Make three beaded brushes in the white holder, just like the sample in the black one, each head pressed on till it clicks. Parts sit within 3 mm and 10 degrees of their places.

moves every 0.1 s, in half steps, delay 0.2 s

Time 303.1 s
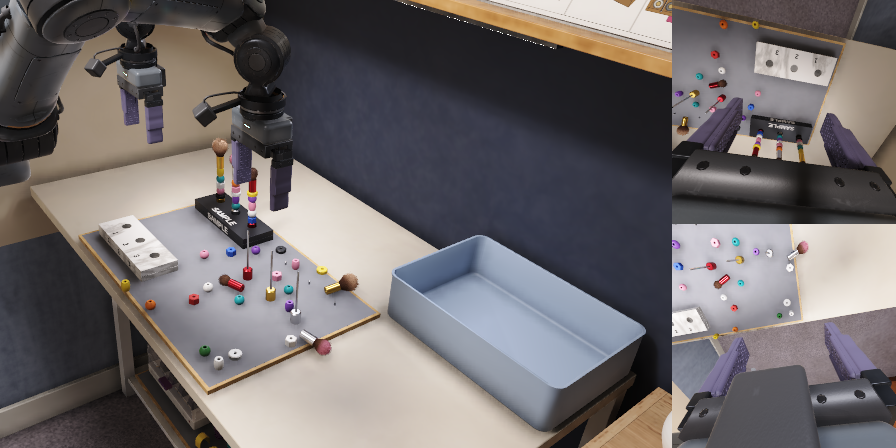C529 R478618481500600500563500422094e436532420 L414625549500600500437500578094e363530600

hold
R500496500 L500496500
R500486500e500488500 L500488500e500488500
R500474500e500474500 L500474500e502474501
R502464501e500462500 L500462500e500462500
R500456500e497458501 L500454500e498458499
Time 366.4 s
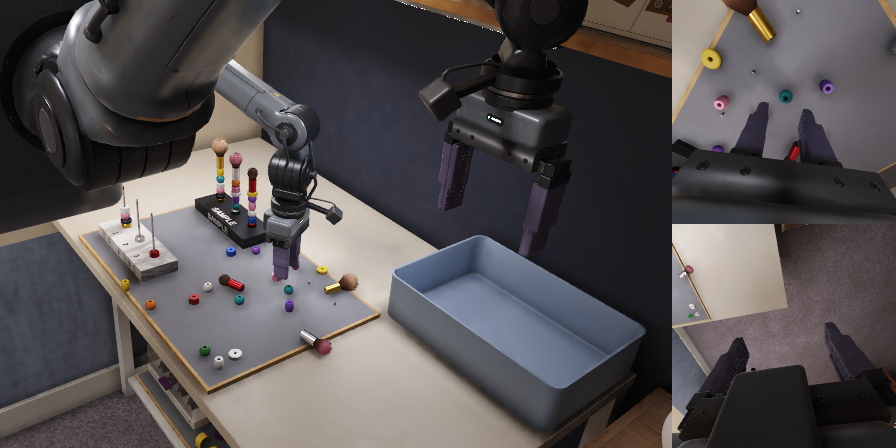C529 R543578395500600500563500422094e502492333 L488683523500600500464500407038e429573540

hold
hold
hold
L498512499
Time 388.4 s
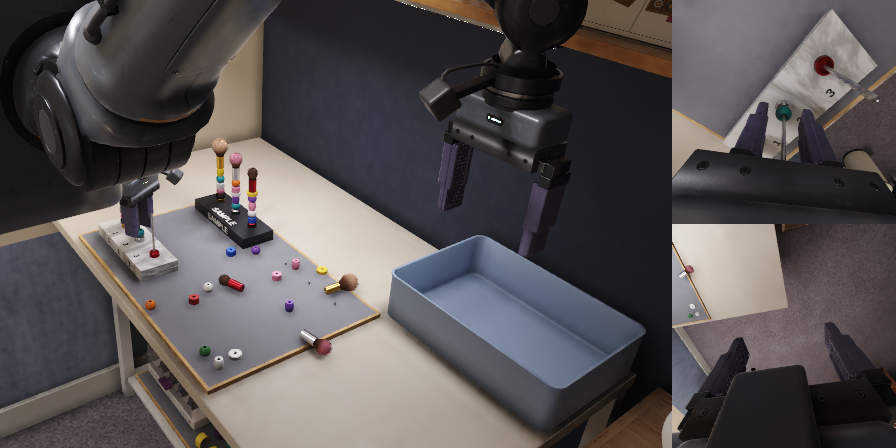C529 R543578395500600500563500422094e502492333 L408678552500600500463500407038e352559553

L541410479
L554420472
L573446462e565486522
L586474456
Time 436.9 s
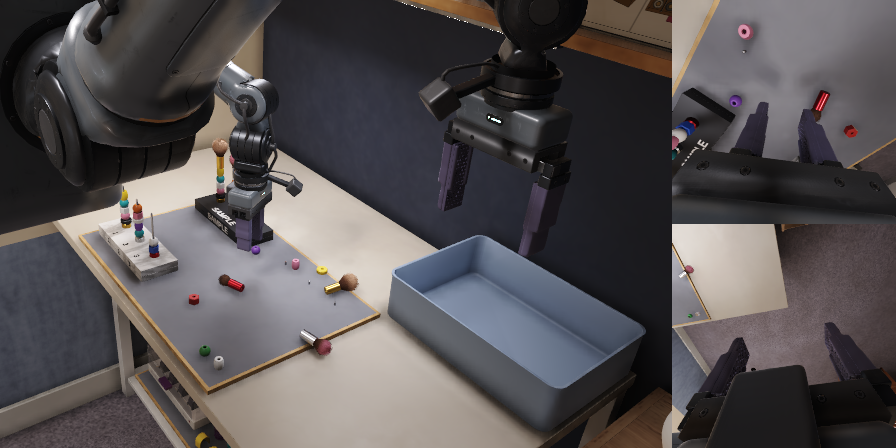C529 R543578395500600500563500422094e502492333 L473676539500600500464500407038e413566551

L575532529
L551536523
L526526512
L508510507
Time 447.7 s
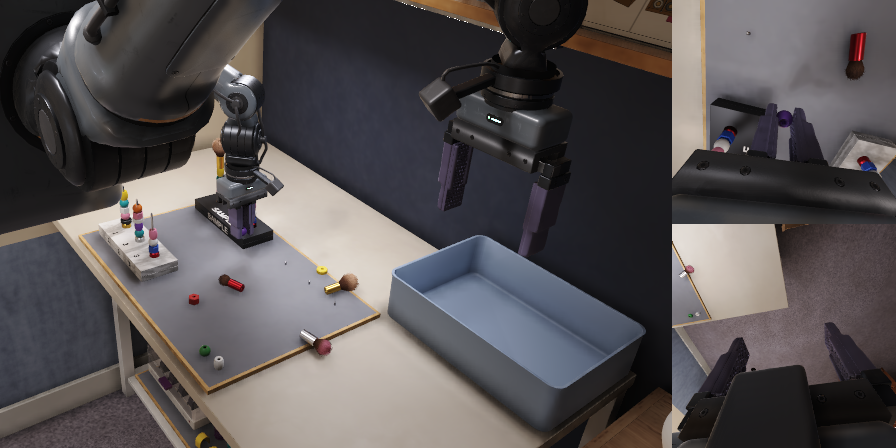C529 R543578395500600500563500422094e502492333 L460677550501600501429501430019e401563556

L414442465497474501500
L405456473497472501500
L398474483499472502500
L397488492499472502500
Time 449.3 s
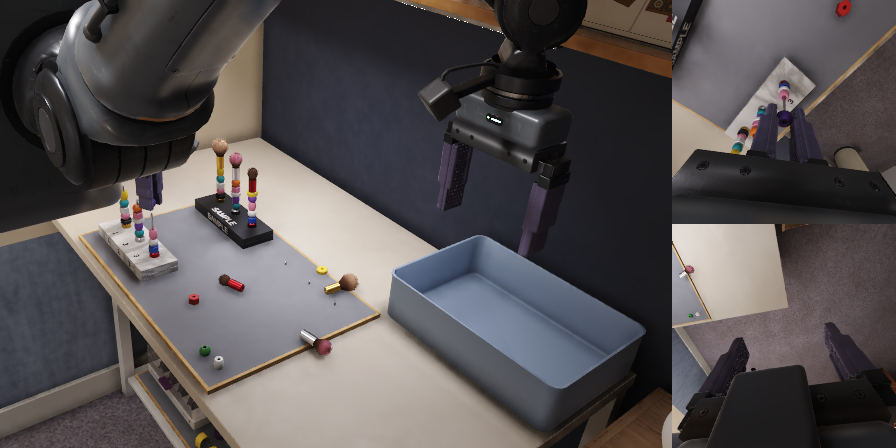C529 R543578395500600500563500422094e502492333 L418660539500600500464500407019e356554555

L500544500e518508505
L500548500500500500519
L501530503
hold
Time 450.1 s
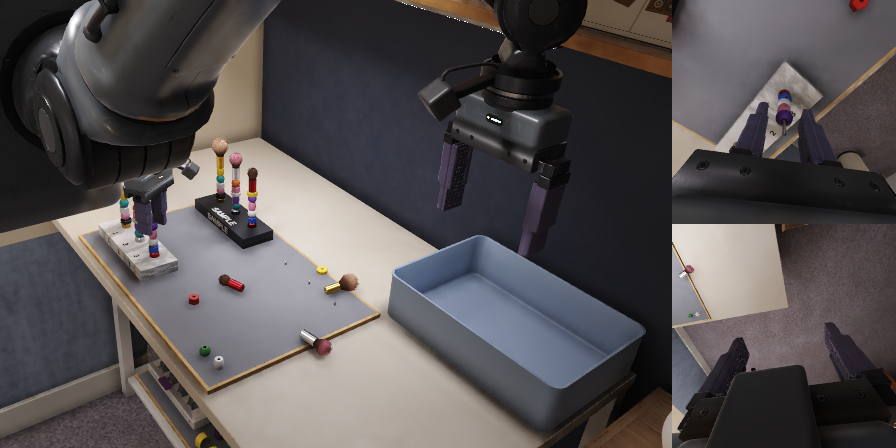C529 R543578395500600500563500422094e502492333 L419671539500600500464500407038e361558556

hold
L502484501
L507468499
L534466496
L565474490
L586484485
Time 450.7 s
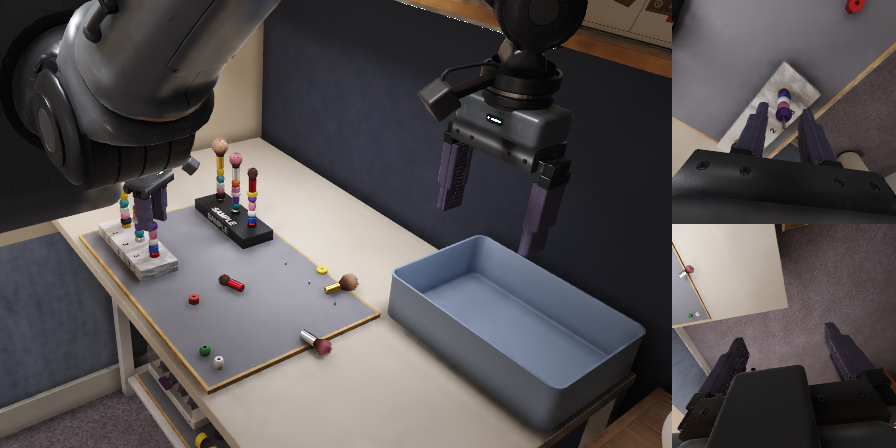C529 R543578395500600500563500423094e502492333 L420667539501600500464500407038e362556557

L595492484
L597498485
L598502487
L599506490e602508489
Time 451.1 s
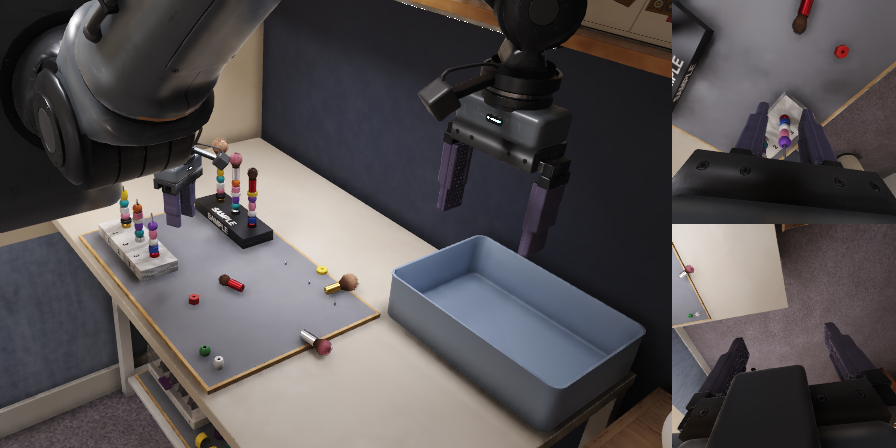C529 R543578395500600500563500422094e502492333 L439664535500600500464500407038e383557559

L599510494e597504485
L598514503
L595520509
L594524512
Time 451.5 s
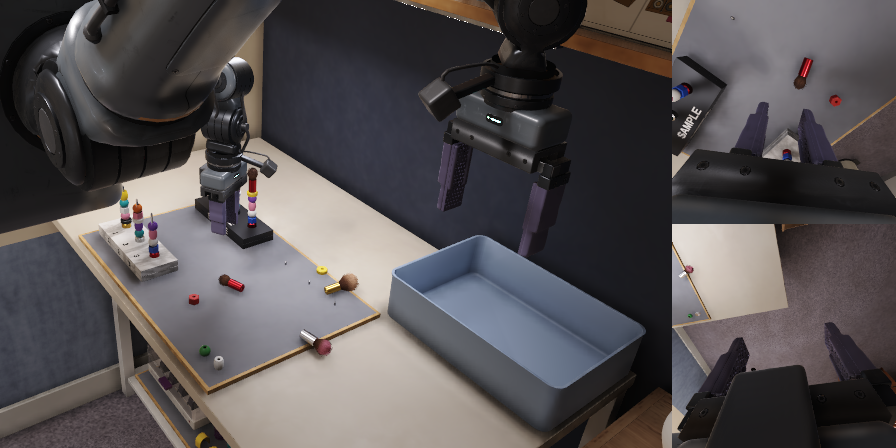C529 R543578395500600500563500422094e502492333 L461666534500600500464500407038e404559555

L593526517
L592530523
L589532525
L588536527500498500500
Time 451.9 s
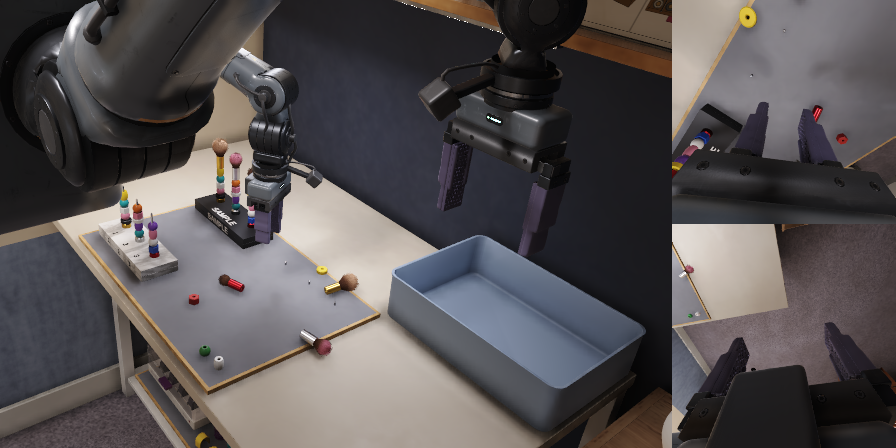C529 R543578395500600500563500422094e502492333 L480670536500600500464500407038e418563549

L583540527
L566542520
L544542515
L520528509
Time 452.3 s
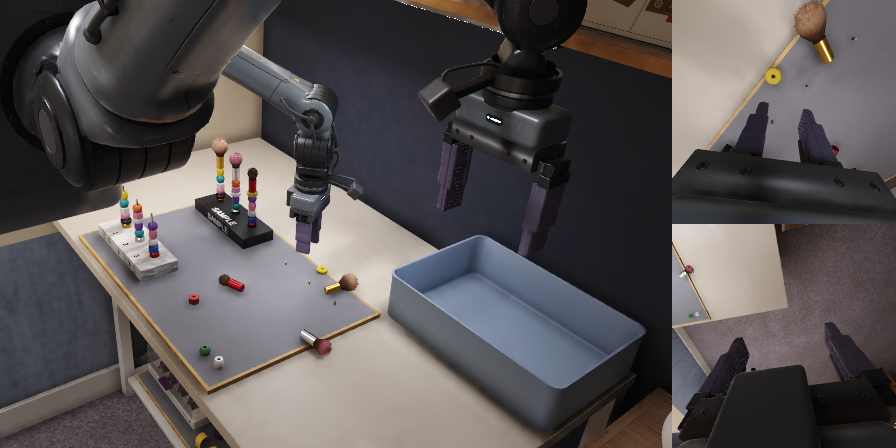C529 R543578395500600500563500422094e502492333 L501680542500600499464499407038e440573530

L506512506
hold
hold
hold
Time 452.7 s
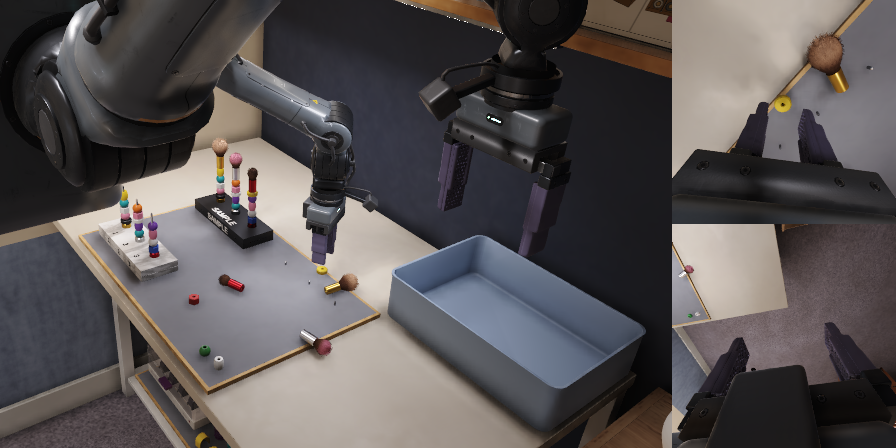C529 R543578395500600500563500422094e502492333 L505685543500600500464500407038e444577523

hold
L500512500
L501528498502502501500
L502538496
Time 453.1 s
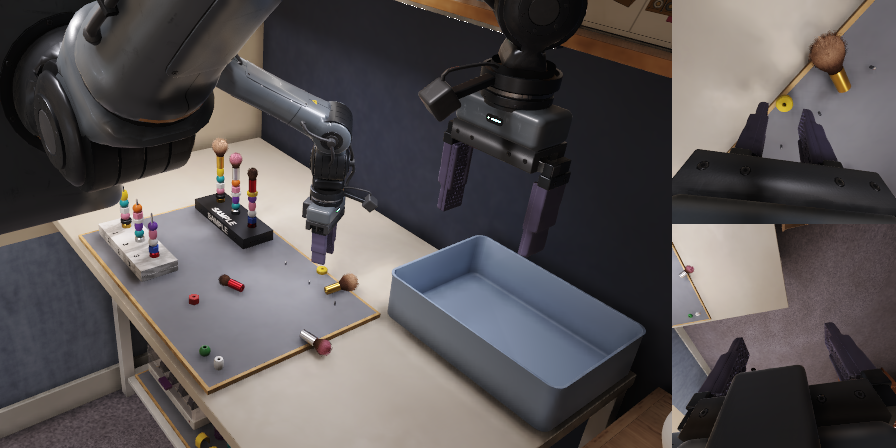C529 R543578395500600500563500422094e502492333 L505686544500600500465500406038e445578523

L503538499
L502526501
L500512500
hold
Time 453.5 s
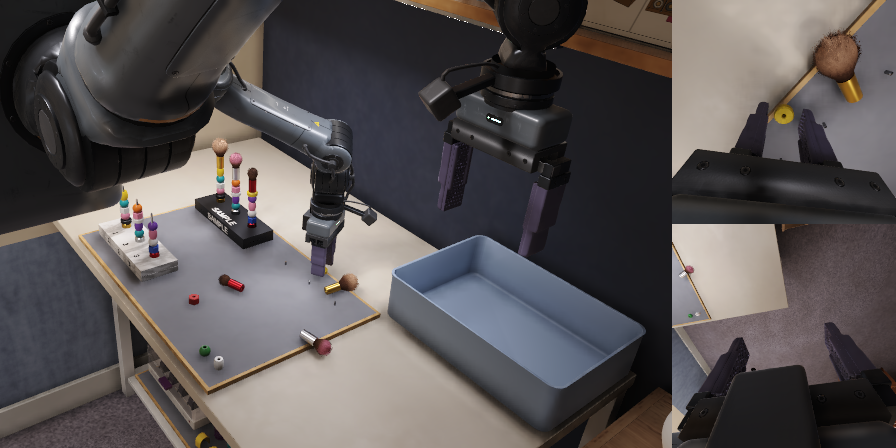C529 R543578395500600500563500422094e502492333 L505693543500600500464500407038e448584514

hold
hold
L502500501500500500482
L502500501
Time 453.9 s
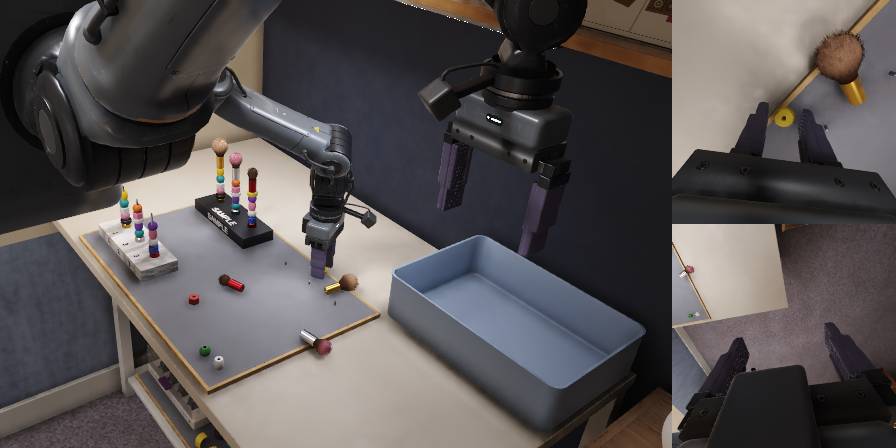C529 R543578395500600500563500422094e502492333 L505693543500600500464500407038e448586511

hold
hold
hold
hold
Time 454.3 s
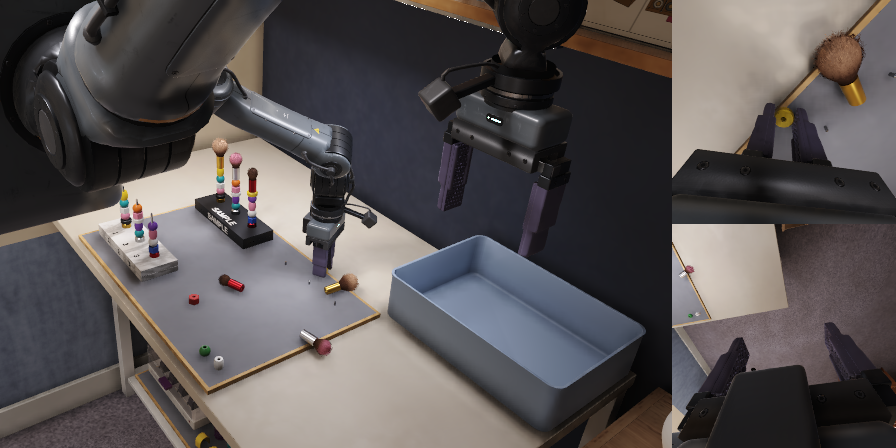C529 R543578395500600500563500422094e502492333 L506693543500600501464500407023e448586510

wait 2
L491488500
L482474499
L469462503
L452464497
L441466495
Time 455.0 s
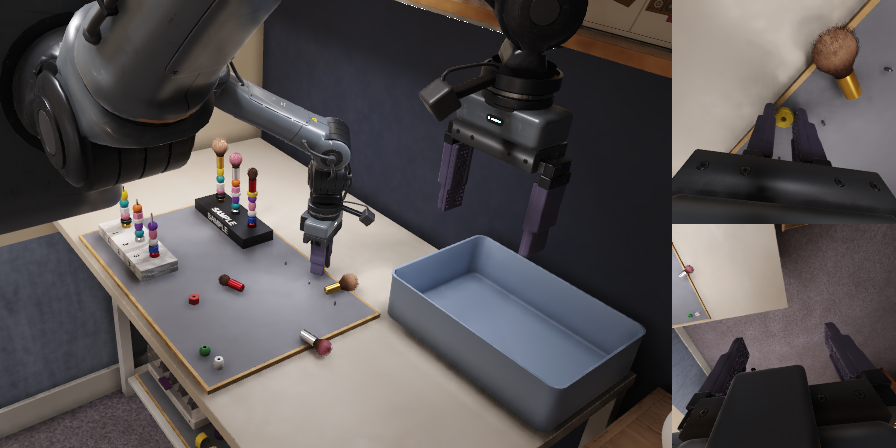C529 R543578395500600500563500422094e502492333 L504691543500600501464501407023e445583519

L426466494
L409464491
L397462492
L396462491
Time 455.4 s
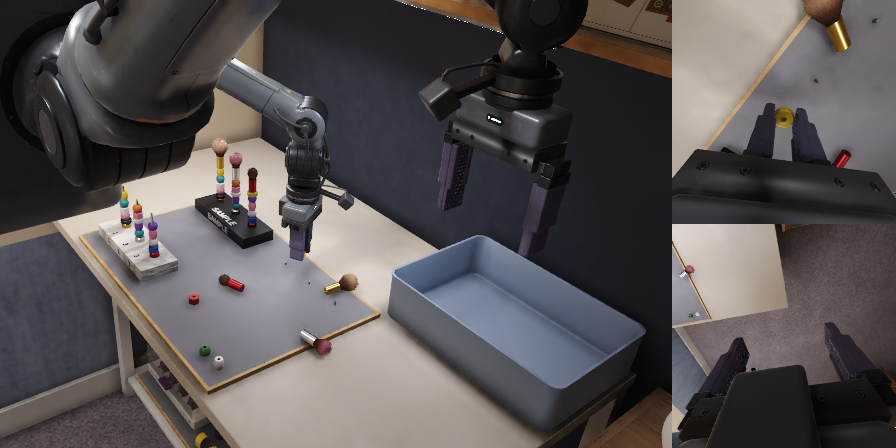C529 R543578395500600500563500422094e502492333 L488682543500600501464501407023e422573544

L398462490
L400464491
L399464493
L399462493
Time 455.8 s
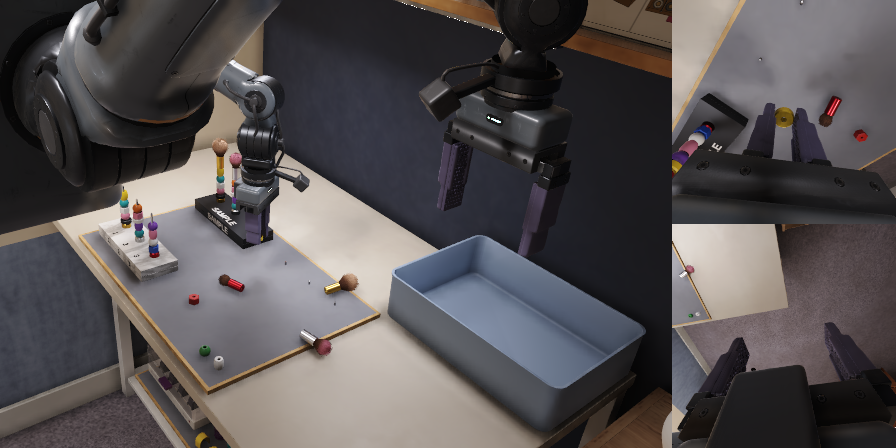C529 R543578395500600500563500422094e502492333 L468674542500600501464501407023e405568553

L399462493
L399462493
L398462495
L400464496
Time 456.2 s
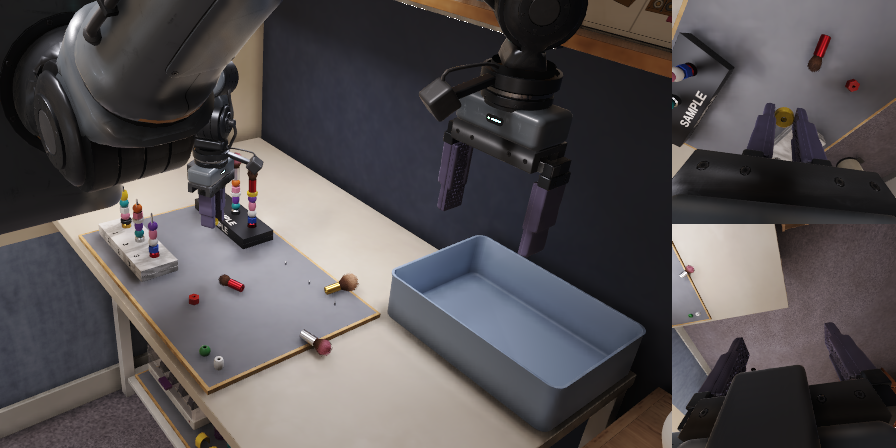C529 R543578395500600500563500422094e502492333 L446666540500600501464501407023e383563558

L412468495
L428474495
L456484497
L485494499
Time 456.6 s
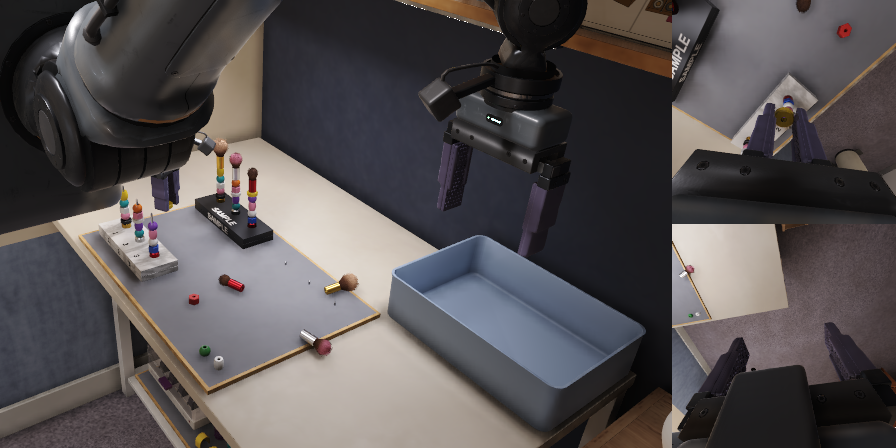C529 R543578395500600500563500422094e502492333 L424658539500600501464501407023e360558556

hold
hold
hold
L500518500
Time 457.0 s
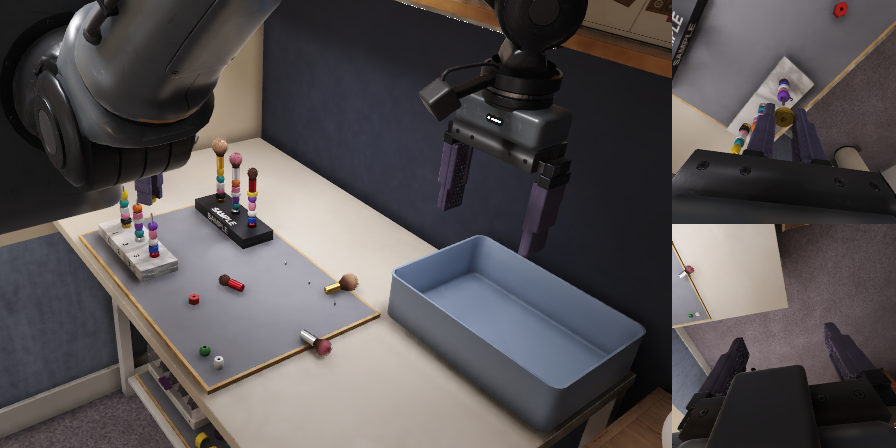C529 R543578395500600500563500422094e502492333 L419655539500600501464500407023e354556554

L502536501
L502536501498500499500
L499530502
L498530499
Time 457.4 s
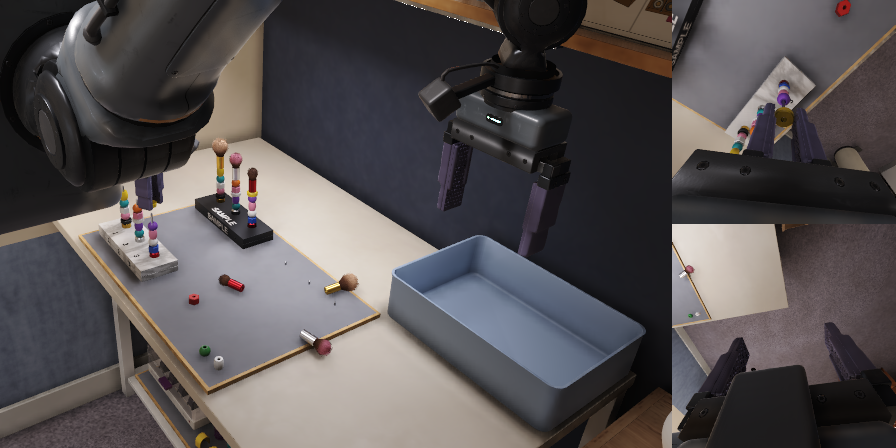C529 R543578395500600500563500422094e502492333 L419659539499600500464500407023e355558555

L501532498500500500515
L502520501
L499506502
hold
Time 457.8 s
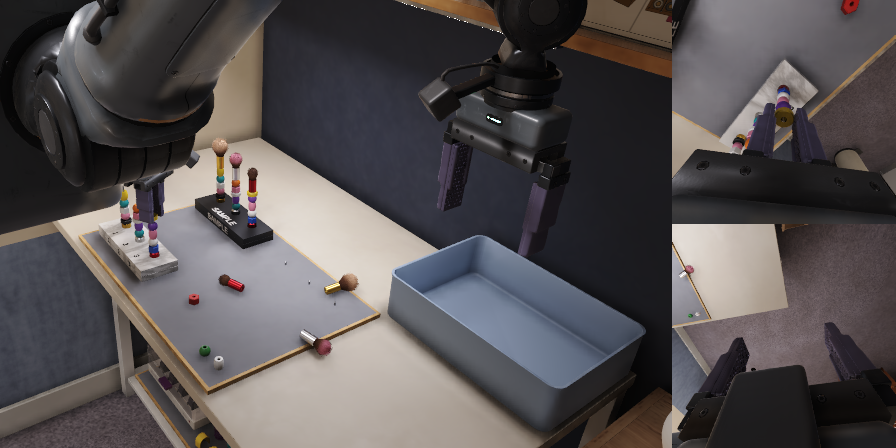C529 R543578395500600500563500422094e502492333 L419666539500600500464499407023e357560555

hold
hold
L500500500
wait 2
L503484499
L507468499500498500500
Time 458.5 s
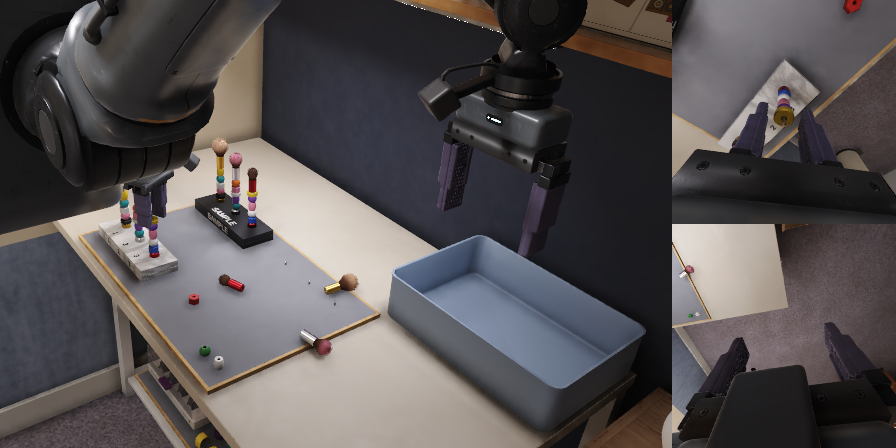C529 R543578395500600500563500422094e502492333 L419667539500600500464500407038e357561555

L531472497500490500500
L559484491500484500500e565498515
L586498488500480500500
L598510487502474501500
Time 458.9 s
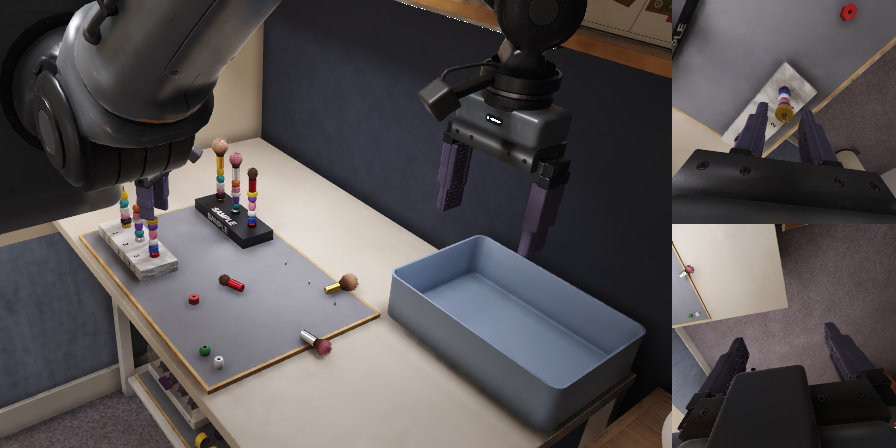C529 R543578395500600500563500422094e502492333 L423662538500600500469500405038e363559556

L602518485500472500500
L604518484500474500500
L602518485500474500500
L603518486500474500500
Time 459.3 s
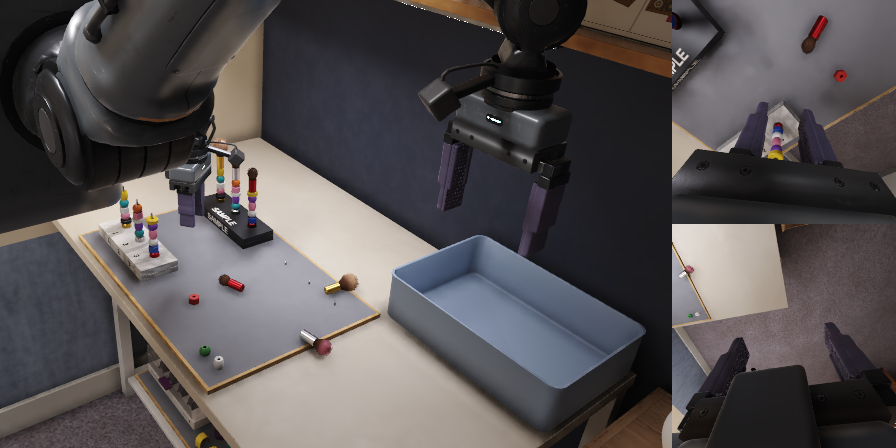C529 R543578395500600500563500422094e502492333 L442664535500600500485500401038e380563558

L601518486500474500500
L603518486501474498500
L602520485501474498500
L603518486501474498500
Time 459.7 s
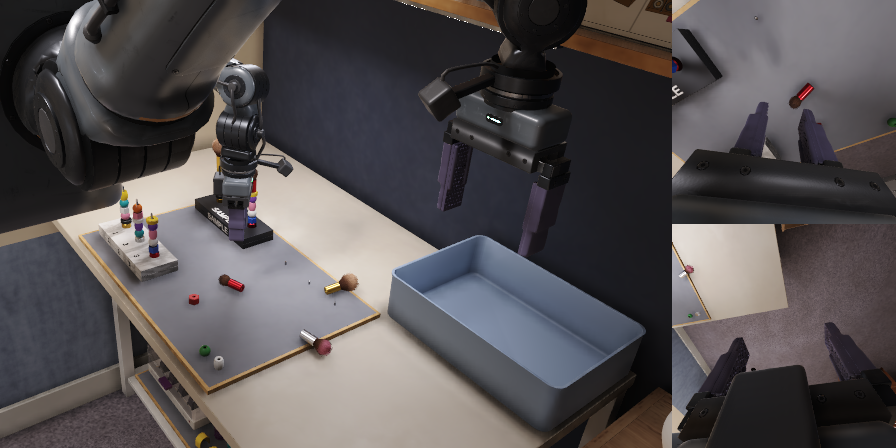C529 R543578395500600500563500422094e502492333 L468668532499600500508500400038e408569552

L602516487500474500500
L601518486500474500500
L601522486503474499500
L596524486503474499500
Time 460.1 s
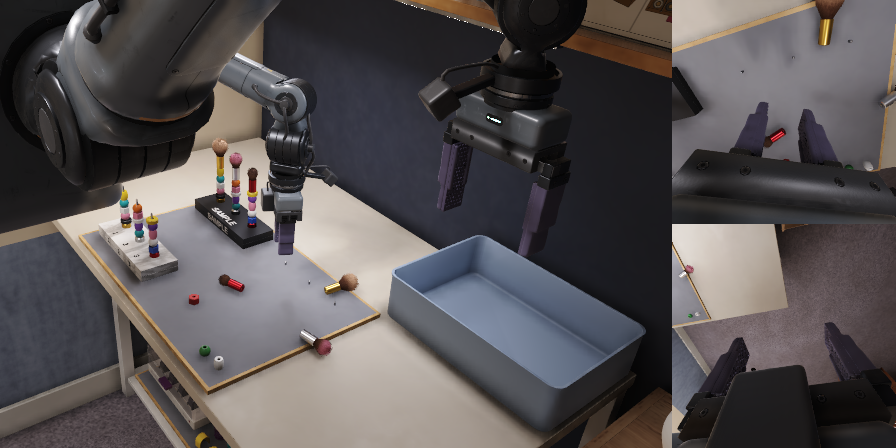C529 R543578395500600500563500422094e502492333 L491673528499600499528499404038e428574540

L574530490501480498500
L548536496501488498500
L521526503
L508510502
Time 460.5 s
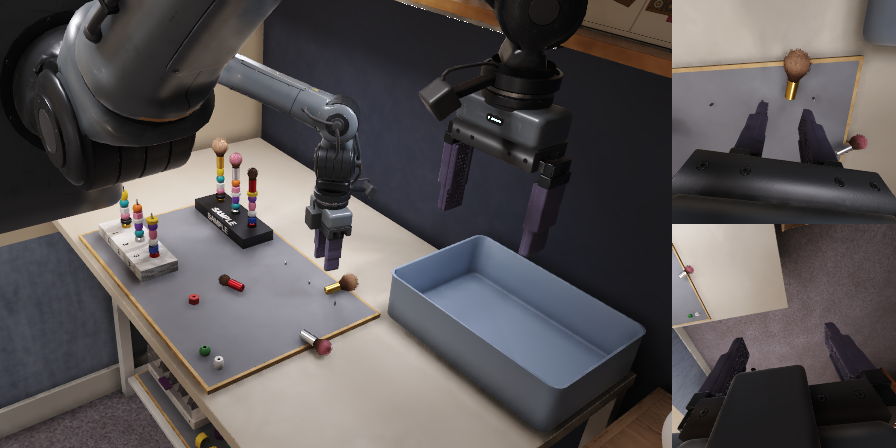C529 R543578395500600500563500422094e502492333 L509679525500600499543500410038e445578522

hold
hold
hold
L500522500
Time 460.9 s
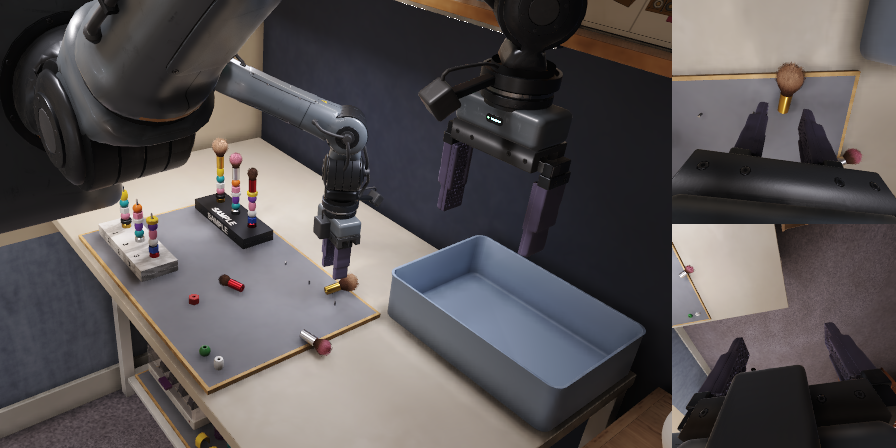C529 R543578395500600500563500423094e502492333 L511681525500600500544500410038e446579520

L501542498500498500500
L500556496
L501554498
L502536501e520520443
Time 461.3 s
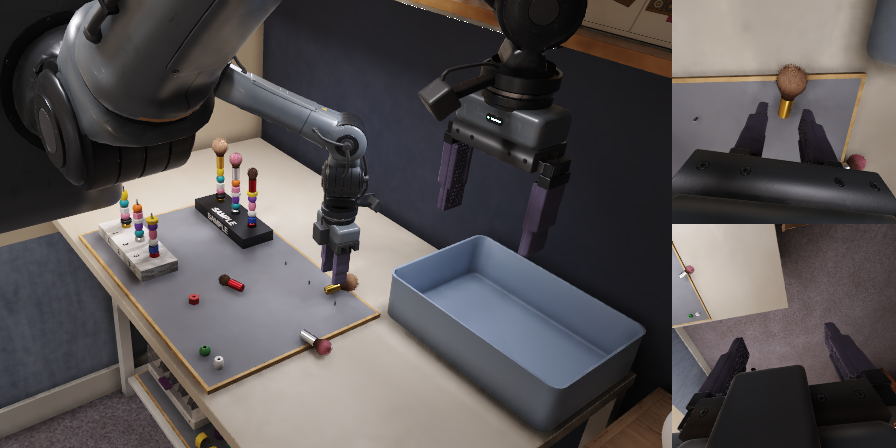C529 R543578395500600500563500422094e502492333 L511687525500600500545500411038e448583513

L502514501e509506475
Le501502494
hold
hold
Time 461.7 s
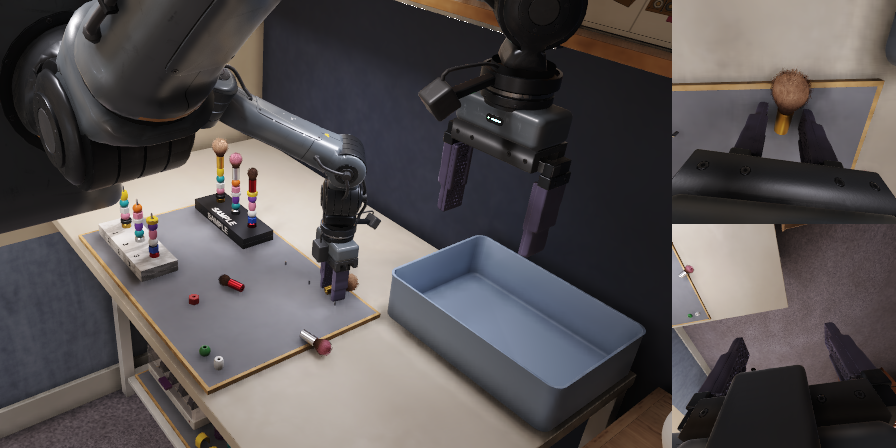C529 R543578395500600500563500422094e502492333 L511694525500600500545500411038e451586505

L501500498500500500462
hold
hold
hold
hold
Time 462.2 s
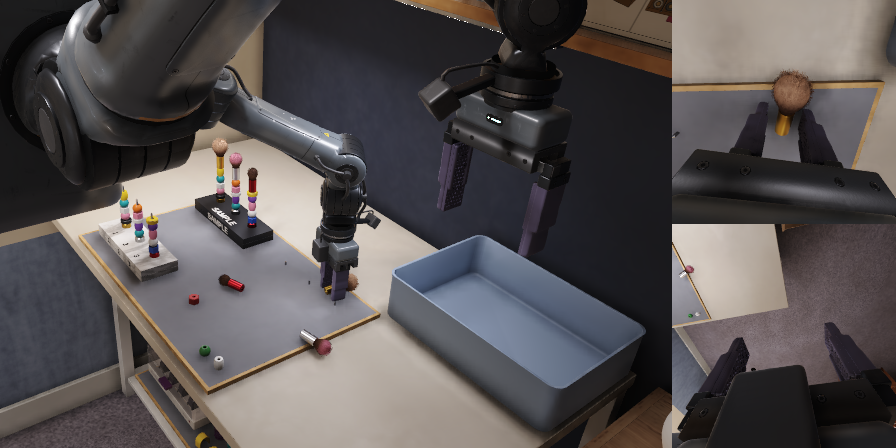C529 R543578395500600500563500422094e502492333 L511694525500600500545500411038e451586505

hold
hold
hold
hold
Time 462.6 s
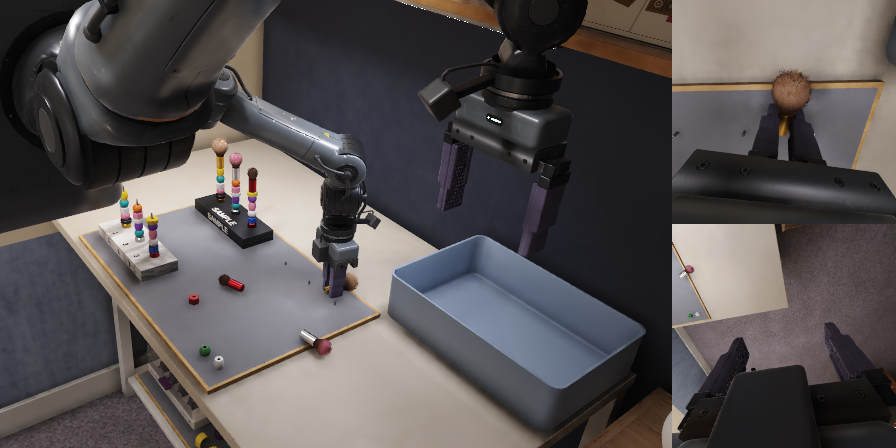C529 R543578395500600500563500422094e502492333 L511694525500600500545500411016e451586505

hold
L495488502
L491476504501500498500
L482470513504498493500
L469474511506496489500e426496603
L463476514505496487500e420510589
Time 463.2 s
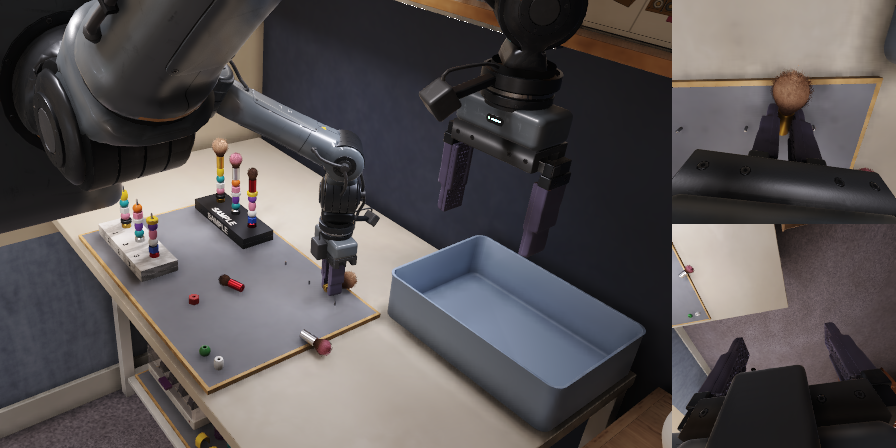C529 R543578395500600500563500422094e502492333 L510690526501600501545500411016e444583520

L452476517507494483500e400516582
L437472523511492479500e376520581
L423468529513492475500e366512575
L418466530516490475500
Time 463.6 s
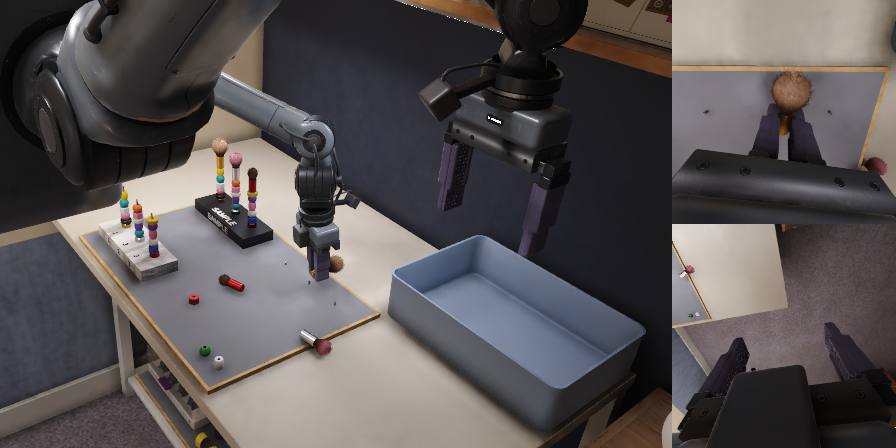C529 R543578395500600500563500422094e502492333 L502685529510599506549500413016e429585534

L415466531516490475500
L411466529517490473500
L410466531517490473500
L410464531519490474500
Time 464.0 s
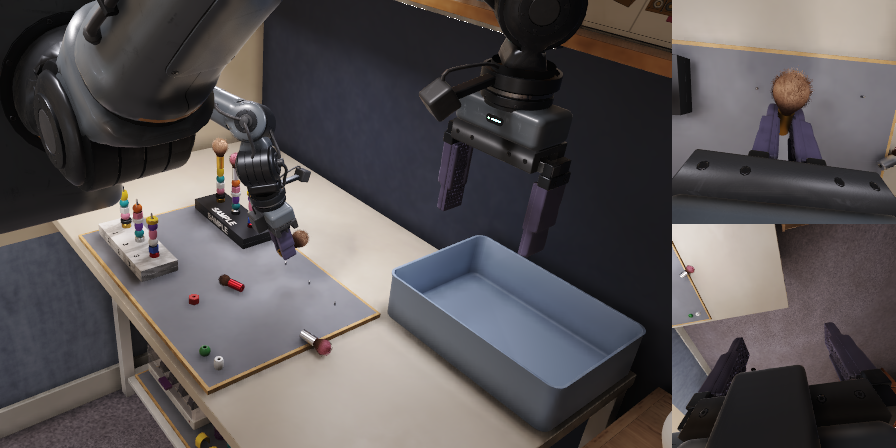C529 R543578395500600500563500422094e502492333 L484678536528594520555501417016e399585549

L413464530519492474500
L416466529518492476500
L418468528519490478500
L423468529519492478500
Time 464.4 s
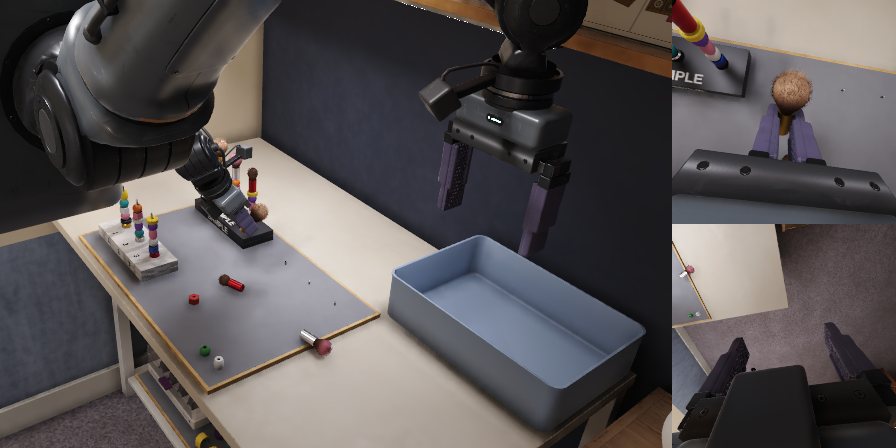C529 R543578395500600500563500422094e502492333 L465669544544583535562500421016e370578553

L423470529519492478500
L419470531521490477500
L413472535524490477500
L407476538527490476500
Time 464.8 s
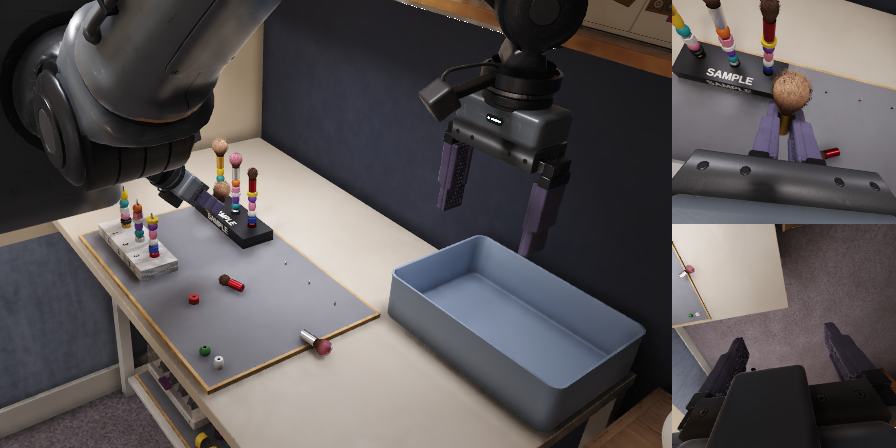C529 R543578395500600500563500422094e502492333 L447662550553569549568500426016e349571550

L402478538529490477500
L403484536529490477500
L406490535529490477500e484528480
L427494526523492483500e485528481
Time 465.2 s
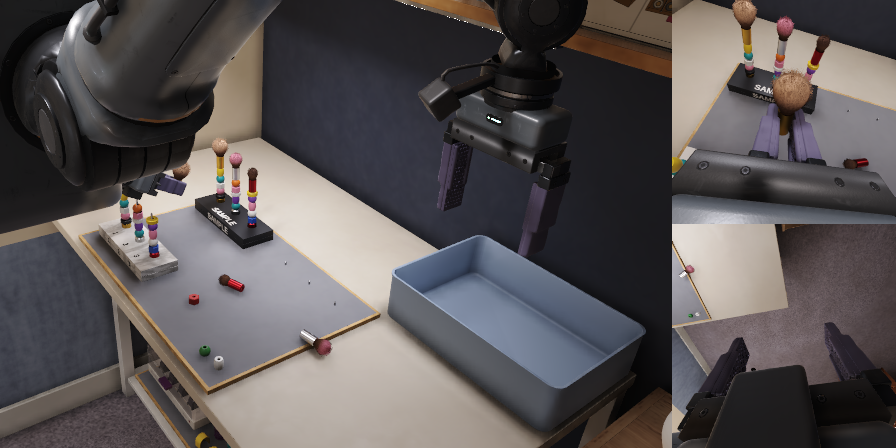C529 R543578395500600500563500422094e502492333 L426656558559549564574500432016e340571545

L452500513516494488500e486524483
L466500511512496491500e483520482
L467502510511496492500e473518474
L466500511508496493500e467516468
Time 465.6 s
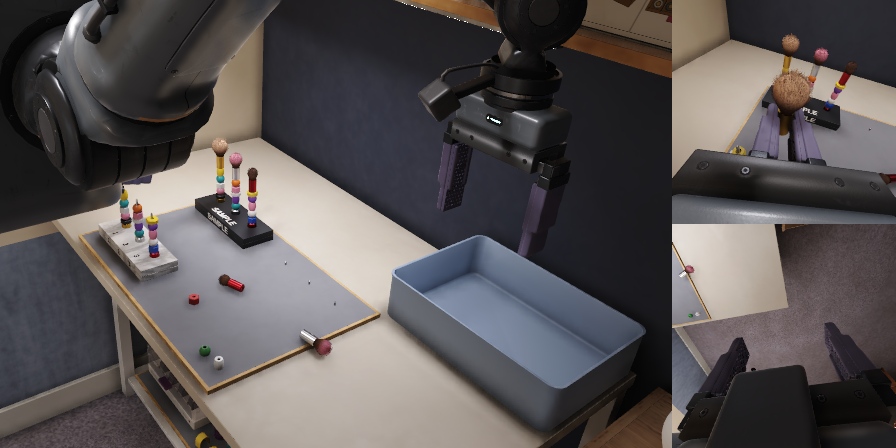C529 R543578395500600500563500422094e502492333 L410654564560530574578500437016e336575541

L466504511508496493500e466516466
L464510512511496492500e469526460
L470512509510496494500e477524467
L484508505e487512482
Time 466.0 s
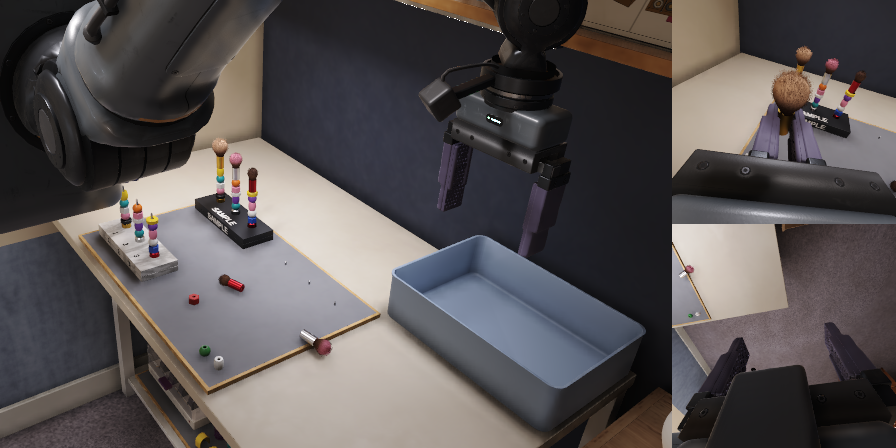C529 R543578395500600500563500422094e502492333 L402654567559521578580500440016e330579535

L496502503e493504492
hold
hold
hold
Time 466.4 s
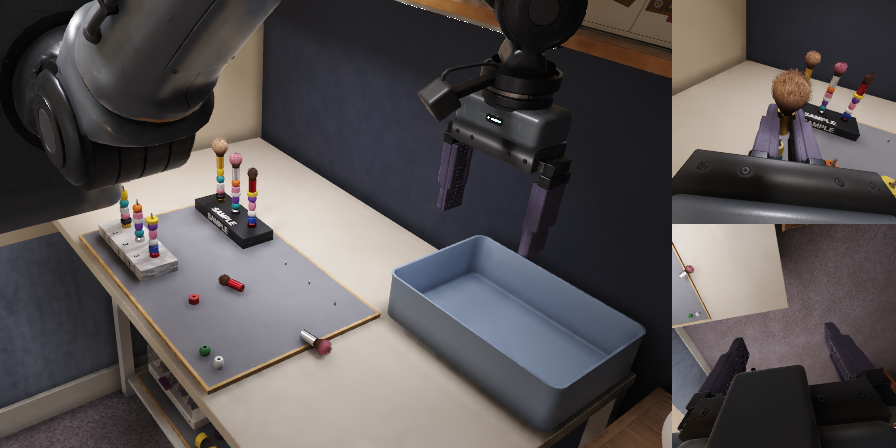C529 R543578395500600500563500422094e502492333 L398656568558516580581501441016e326583530

L500506500500504500500
L500514500498506499500
L500516500e496506491
L500512500e493508487
